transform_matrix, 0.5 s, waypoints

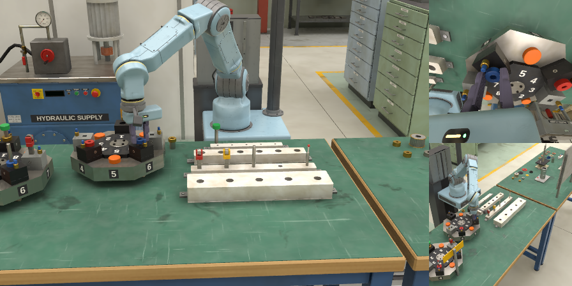R 549 -314 126, 2 0 -100, 43 -90 1, 26. Base. Camera 1800 -152 655, -91 5 -40, 5 100 0
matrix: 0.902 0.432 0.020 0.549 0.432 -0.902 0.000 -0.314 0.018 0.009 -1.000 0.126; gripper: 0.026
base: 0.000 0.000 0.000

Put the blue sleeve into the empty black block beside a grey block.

matrix: 0.902 0.432 0.020 0.549 0.432 -0.902 0.000 -0.314 0.018 0.008 -1.000 0.121; gripper: 0.013
